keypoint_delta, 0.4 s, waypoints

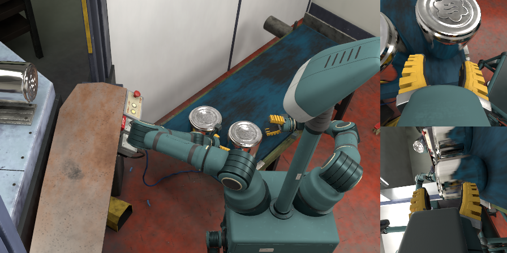R 474 1682 1451, -99 -1 -13, 0 100 0, 63. L 244 1672 1314, 66 63 41, 53 0 -85, 62. Camera 1812, 5 76 65, 100 -6 0

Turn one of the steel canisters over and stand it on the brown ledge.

R490528494500504500500495500 L525534515497501503502501495
